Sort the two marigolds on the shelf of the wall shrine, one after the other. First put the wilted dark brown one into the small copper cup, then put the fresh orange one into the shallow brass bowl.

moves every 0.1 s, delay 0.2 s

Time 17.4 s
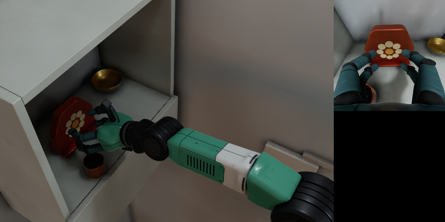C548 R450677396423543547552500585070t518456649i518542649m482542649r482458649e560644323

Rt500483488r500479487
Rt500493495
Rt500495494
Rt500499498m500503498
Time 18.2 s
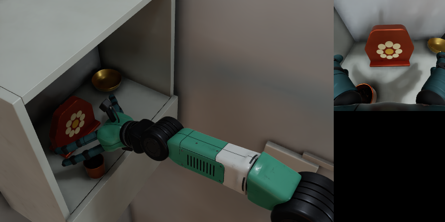C548 R450677396423543547552500585126t518400628i518602629m482602629r482397628e560644323

R478509514500501499500t500502501i500498501m500499500r500501501
R482515512t500502501i500497501m500498501r500503502
R488515507t500501501i500498501
R494511504
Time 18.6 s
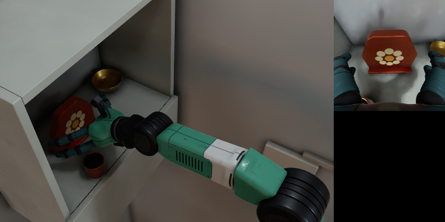C548 R443679401424544548553500585126t518410636i518590637m482590637r482409636e552647329

R497506502
R498503501
hold
hold
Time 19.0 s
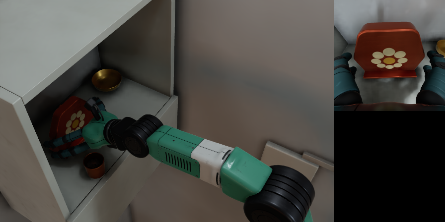C548 R440683402424544548553500585126t518412638i518588638m482589638r482412638e550648330

hold
Rt500509507i500490507m500489507r500510507
Rt500512508i500488508m500487508r500513508
Rt500513508i500487508m500487508r500513508
Rt500508502i500497501m500495502r500506502
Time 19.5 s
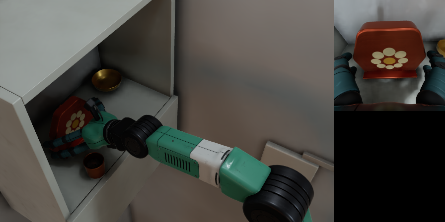C548 R440683402424544548553500585126t518416641i518584641m482584641r482416641e550649330

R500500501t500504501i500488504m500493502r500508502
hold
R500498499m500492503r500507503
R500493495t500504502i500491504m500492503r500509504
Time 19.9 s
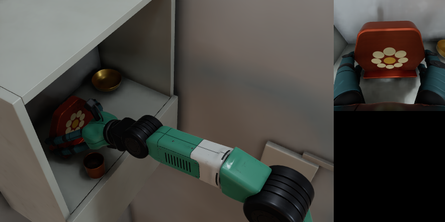C548 R440683402424544548553500585126t518423644i518580643m482577644r482424645e550649330

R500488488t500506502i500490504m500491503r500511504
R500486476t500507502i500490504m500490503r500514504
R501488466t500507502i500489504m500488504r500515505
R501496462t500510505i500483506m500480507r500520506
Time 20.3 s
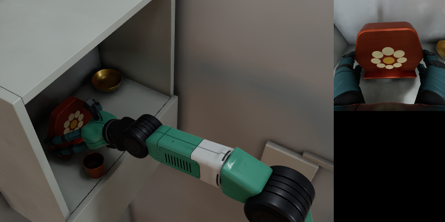C548 R440680399424544548553500585126t518423644i518576645m482576645r482424645e552647327

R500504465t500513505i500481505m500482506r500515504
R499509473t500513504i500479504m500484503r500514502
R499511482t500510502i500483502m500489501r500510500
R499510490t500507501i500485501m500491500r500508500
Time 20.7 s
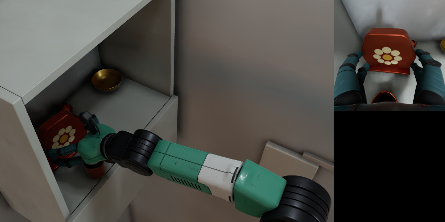C548 R441678387424543548553499585115t519434649i518564649m482559651r482443651e555645322

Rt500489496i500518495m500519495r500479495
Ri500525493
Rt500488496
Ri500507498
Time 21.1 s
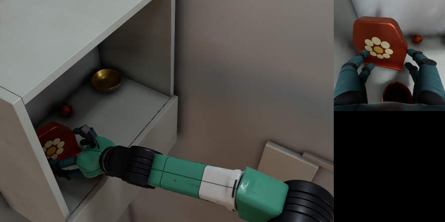C548 R441682382424544548553500585105t519437649i518558650m482557650r482443650e556644320

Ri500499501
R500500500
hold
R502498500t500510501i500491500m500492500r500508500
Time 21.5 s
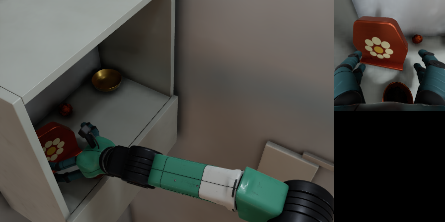C548 R441682382424544548553500585126t519430646i518572646m482569647r482430647e556644320

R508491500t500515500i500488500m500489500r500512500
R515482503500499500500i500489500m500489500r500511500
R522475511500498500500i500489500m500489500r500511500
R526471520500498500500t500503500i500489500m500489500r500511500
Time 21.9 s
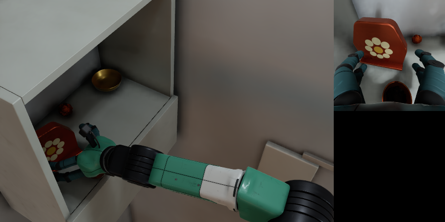C548 R442680382424544548553500585109t518438647i518563647m482563647r482437647e558644319

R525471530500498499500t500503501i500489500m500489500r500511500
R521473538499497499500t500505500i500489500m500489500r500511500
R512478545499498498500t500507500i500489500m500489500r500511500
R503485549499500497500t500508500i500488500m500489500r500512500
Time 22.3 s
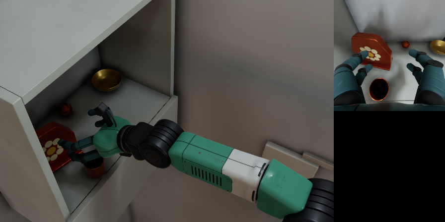C548 R451669389423544546551500586089t518446647i518550647m482550647r482450647e564642320

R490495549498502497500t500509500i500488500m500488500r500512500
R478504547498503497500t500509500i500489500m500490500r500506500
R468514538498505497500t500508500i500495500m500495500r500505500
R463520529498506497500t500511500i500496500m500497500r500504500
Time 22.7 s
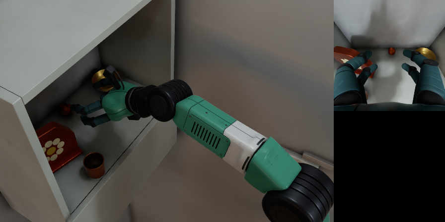C548 R452663410425549544551500586063t518457647i518535647m482535647r482465647e552650336

R463522516498506497500t500503500i500494499m500493499r500507499
R467521508499506498500t500510498i500482495m500482495r500519495
R476516502500504499500t500504499i500495499m500495499r500505499
R486510500500502500500t500513498i500488497m500489497r500512497
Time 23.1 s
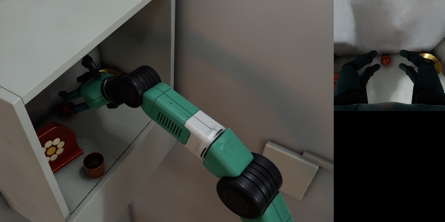C548 R438671421431554548557500582047t518466647i518528646m482528647r482471646e536662346

R494504499500501500500t500500501i500510502m500510502r500490502
R497502500500501500500t500498501r500491502
hold
R499501500i500505501
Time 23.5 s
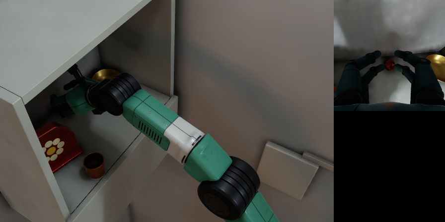C548 R432675421433555550560500580033t518474646i518522645m482522645r482478645e532665347

hold
hold
R499501500
R496511503499500499500
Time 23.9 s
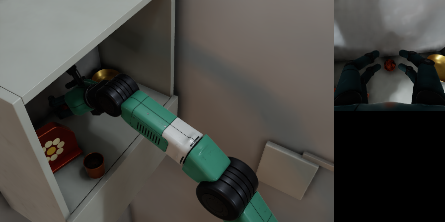C548 R432675421433555550560500580044t518470647i518530646m482529646r482471647e531665346

R492520506498500497500
R491522507498500497500
R491519506498500498500
R495511503
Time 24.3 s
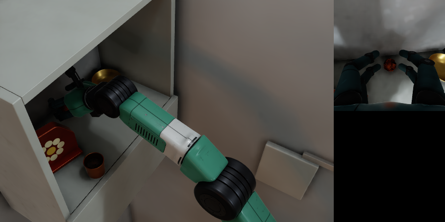C548 R430681423434557549560500580044t518470647i518530647m482530646r482471647e528669349

R498504502
R499501501
hold
hold
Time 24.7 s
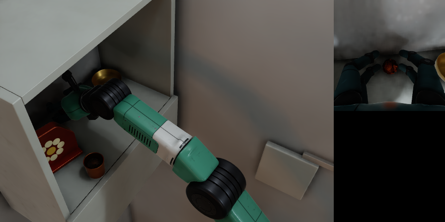C548 R428684424435558549560500580044t518470647i518530647m482530646r482471647e526672350

hold
Rt500506500i500494500m500495500r500506500
R500501500t500504500i500497500m500498500r500502500
R500502500t500505499i500493499m500493499r500507499
Rt500504500i500496500m500496500r500504500
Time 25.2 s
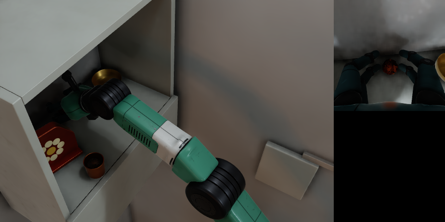C548 R428685424435558549560500580039t518473647i518528647m482528646r482473647e526672350

R500501500t500504500i500495500r500505500
R500501500t500504501i500496501m500501501r500499501
R500502500t500504500i500496500r500499500
R501500500t500501499i500498499m500497499r500503499
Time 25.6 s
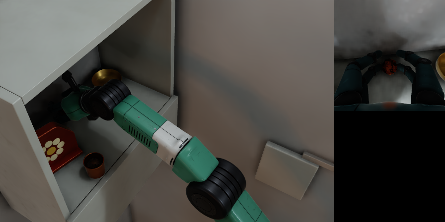C548 R428685424435558549560500580028t518478646i518522646m482525646r482476647e527671350

R505491501t500503499i500494498m500492498r500509498
R512479503500502500500t500508497i500488496m500485496r500516496
R523469507501507501500i500488496m500485496r500516495
R532467512502513501500t500506498
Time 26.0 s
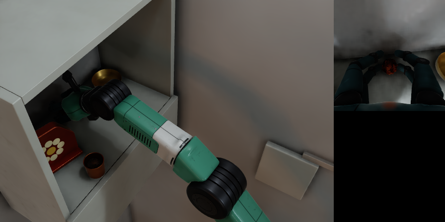C548 R429683424435558549560500580020t518482646i518517645m482524646r482477647e527671350

R536477516503518502500i500497499m500486496
R532493517503520502500
R522505514502516502500
R513509509502511501500r500513496
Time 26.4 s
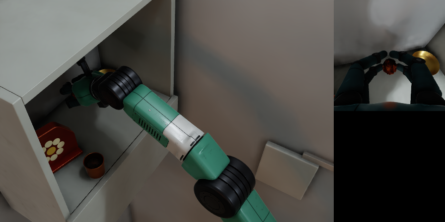C548 R442673430444555562574500567003t518489643i518508642m482522646r482479646e533664347

R506507505501506500500
R503504502
R501501501500501500500
Rt500493503i500510504m500497501r500502501
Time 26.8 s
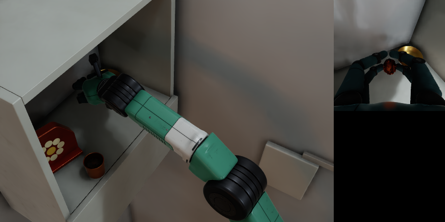C548 R448675434453553570583500556003t518489643i518508642m482521646r482480646e535662345

Rm500496501
hold
Rm500495500
Rm500494499r500505499
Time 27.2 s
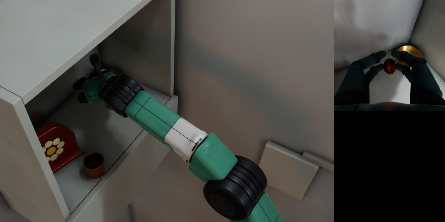C548 R448675434453553571583500555014t518484646i518514645m482521647r482479647e535662345

hold
R502498507500501500500m500494498r500506498
R504495516501501500500m500493498
R506495524501501501500r500507498
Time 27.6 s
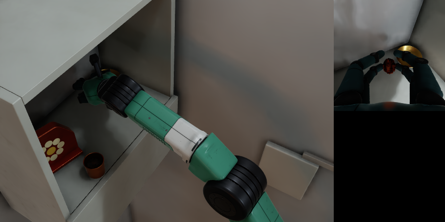C548 R448675434453553571583500555019t518482646i518517646m482520648r482479648e534663346

R508497528m500493497r500508498
R509501528m500492497
R508505527r500509498
R507512525m500492497r500510497
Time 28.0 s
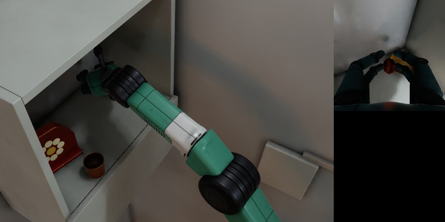C548 R450674442454552572584500554019t518482646i518517646m482520648r482479647e533667351

R506516522500500500500
R505516515m500491497r500510497
R503514508r500511496
R501509502
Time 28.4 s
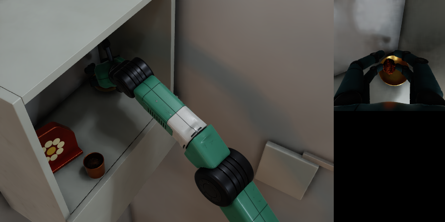C548 R453679453454553571584500554019t518482646i518517646m482520647r482479647e532673359

R501504500m500490497
Rr500511497
R500501500499500499500r500511497
Rr500512497
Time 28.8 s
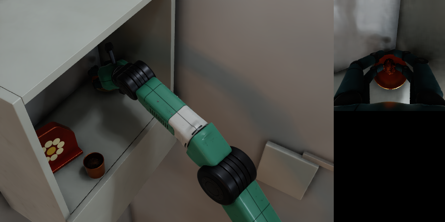C548 R454682454454552572584500554019t518482646i518517646m482520647r482480647e534672358

Rm500489496
Rr500512496
hold
R500499500t500488500i500513500m500502498r500499497
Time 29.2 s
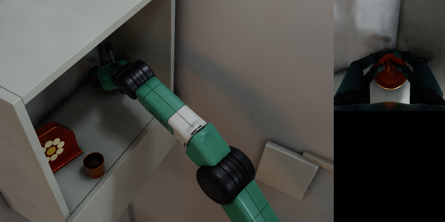C548 R454682455454553571584500554019t518482646i518517646m482520647r482481647e533673359

Rm500504498r500497497
R500499500t500490500m500505498r500495497
R500498500i500504500m500505499r500494499
R501495498m500506501r500493501
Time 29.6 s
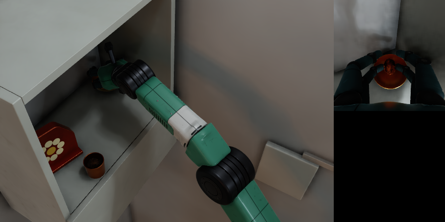C548 R454682454454553571584500554040t518472646i518528646m482522645r482479645e533673359

R502490494500499500500m500505502r500493502
R503484485500498500500m500504502r500495502
R505478474500497500500
R507475462500495500500r500499501
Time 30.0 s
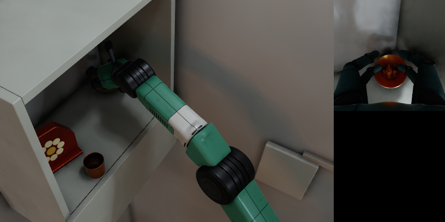C548 R454680454454553571584500555044t518470646i518530646m482528645r482473645e533672359

R507473453500494500500
R506474447499494500500
R504478445499494500500
R501481444500494500500
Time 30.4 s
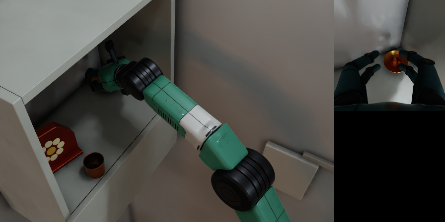C548 R457669437449553568580500561044t518470646i518530646m482530647r482470647e543657344

R499484444500494500500
R495487443500494500500
R490491443501494501500
R483495444501494501500
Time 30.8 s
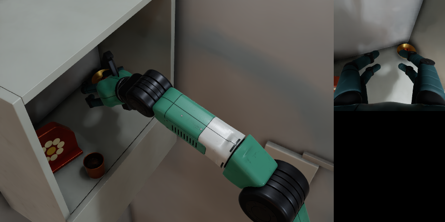C548 R457661414443553563574500567044t518470646i518530646m482530647r482470647e552648329

R477499446502495502500
R473502454502496502500
R472505464502497502500
R476506475501498502500
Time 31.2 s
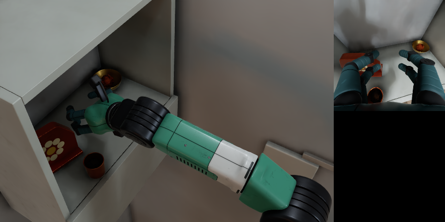C548 R451659393438550560570500572044t518470646i518530646m482530647r482470647e555645322

R482505485501499502500
R489503492
R494502496
hold
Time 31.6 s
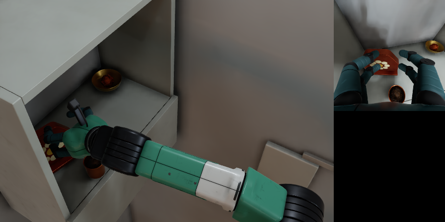C548 R441661381435547560568500574044t518470646i518530646m482530647r482470647e551646318

hold
hold
Rt500488500i500512500m500512500r500488500
Rt500476500i500524500m500524500r500476500
Rt500466500i500534500m500534500r500466500
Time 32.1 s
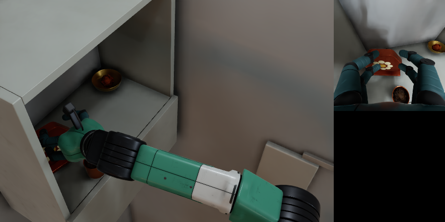C548 R440662381435547560568500574044t518470646i518530646m482530647r482470647e551646318

Rt500466499i500538498m500538498r500462498
Rt500474496i500530495m500530495r500470495
Rt500485496
Rt500491497
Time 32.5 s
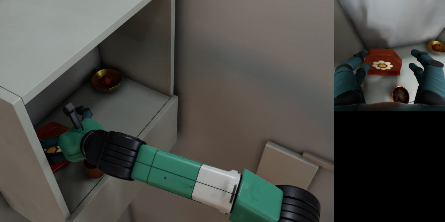C548 R440662381435547560568500574123t519430647i518569647m482569647r482430647e551646318

Rt500495498i500503499
hold
Rt500501500
hold
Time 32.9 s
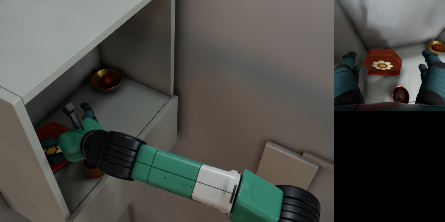C548 R440662381435547560568500574126t519418642i518581642m482580643r482419643e551646318

hold
R498500502
R495499504
R489502506
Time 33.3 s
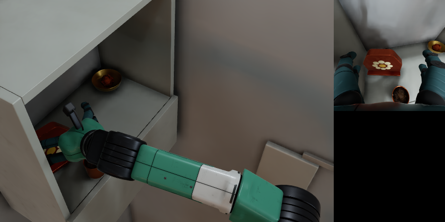C548 R440661381435547560567500574126t519419643i518581643m482580643r482419643e551646318

R482505507
R480510507
R482512505
R488511504
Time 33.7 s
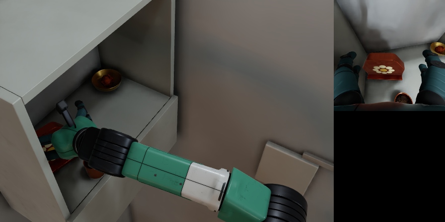C548 R435663383435547560568500574126t519419643i518581643m482580643r482419643e546648320

R493507503
R496504502
hold
R499501501
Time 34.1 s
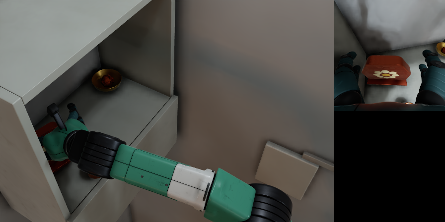C548 R430667385435547560568500574126t519419643i518581643m482580643r482419643e541651322

hold
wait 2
Rt500512504i500488504m500489504r500513504
hold
Rt500510503r500510503
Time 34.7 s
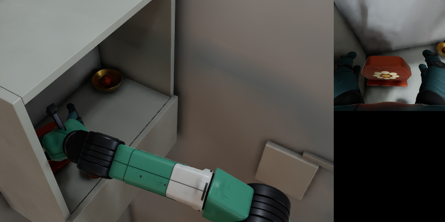C548 R430667385435547560568500574126t519422644i518579643m482579643r482421644e541651322

Ri500488501m500488501r500503502
Ri500489500m500488500r500501501
Rt500502500i500495500m500495500
Rt500509500i500496500m500496500
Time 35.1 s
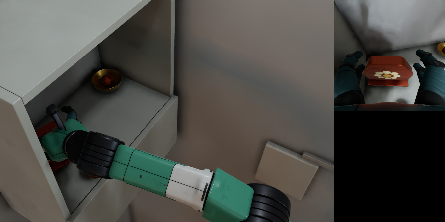C548 R430667385435547560567500574115t519432647i518563647m482563647r482428646e541651322

Rt500502501i500496501m500497501r500506502
Rt500502502i500488502m500488502r500513504
Rt500506503i500481502m500481502r500522505
Rt500511503i500479501m500478501r500526505
